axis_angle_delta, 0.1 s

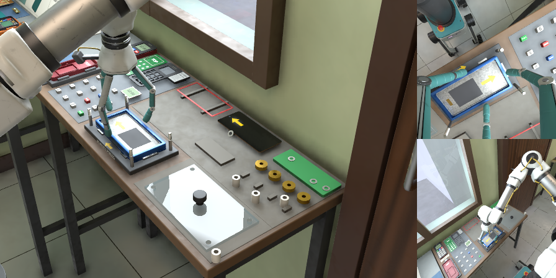R 428 111 44, 0 8 -100, 81 59 4, 98, tips 0 -55 199, 48 27 200, -49 28 200. Base. Camera 42 -926 782, 42 69 -59, 86 -51 1

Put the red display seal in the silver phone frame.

position: 0.6 0.0 1.6; rotation: 0.01 0.01 1.00 4.0; gripper: 9.9; thumb: 0.0 0.0 0.0; index: 0.0 0.0 0.0; middle: 0.0 0.0 0.0
base: 0.0 0.0 0.0
